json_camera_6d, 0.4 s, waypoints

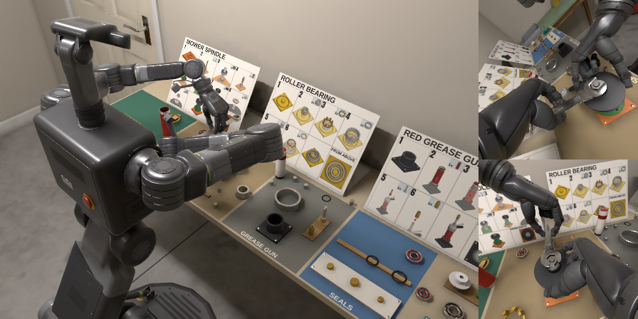R -154 -39 1487, -21 14 97, 95 -20 24, 58, tips 14 -2 125, 15 97 126, 7 45 63, -10 43 56, -22 42 51. L -89 -112 1522, 2 76 65, -70 -46 55, 14, tips 15 -31 124, 24 -60 125, 6 -60 125, -10 -43 56, -22 -42 51. Base. Camera 1054, 0 -76 -65
{"right": {"position": [-0.154, -0.039, 1.487], "rotation": [-0.229, -0.969, 0.086, 0.950, -0.204, 0.238], "gripper": 0.058, "thumb": [0.014, -0.002, 0.125], "index": [0.015, 0.097, 0.126], "middle": [0.007, 0.045, 0.063], "ring": [-0.010, 0.043, 0.056], "little": [-0.022, 0.042, 0.051]}, "left": {"position": [-0.089, -0.112, 1.522], "rotation": [-0.719, 0.462, -0.520, -0.695, -0.460, 0.552], "gripper": 0.014, "thumb": [0.015, -0.031, 0.124], "index": [0.024, -0.060, 0.125], "middle": [0.006, -0.060, 0.125], "ring": [-0.010, -0.043, 0.056], "little": [-0.022, -0.042, 0.051]}, "base": [0.000, 0.000, 0.000]}

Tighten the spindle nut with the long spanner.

{"right": {"position": [-0.154, -0.039, 1.487], "rotation": [-0.234, -0.969, 0.086, 0.949, -0.208, 0.237], "gripper": 0.043, "thumb": [0.013, 0.023, 0.126], "index": [0.016, 0.074, 0.128], "middle": [0.007, 0.044, 0.063], "ring": [-0.010, 0.043, 0.056], "little": [-0.022, 0.042, 0.051]}, "left": {"position": [-0.086, -0.117, 1.528], "rotation": [-0.706, 0.469, -0.530, -0.708, -0.451, 0.544], "gripper": 0.000, "thumb": [0.015, -0.054, 0.115], "index": [0.022, -0.051, 0.121], "middle": [0.006, -0.050, 0.120], "ring": [-0.010, -0.043, 0.055], "little": [-0.021, -0.042, 0.051]}, "base": [0.000, 0.000, 0.000]}
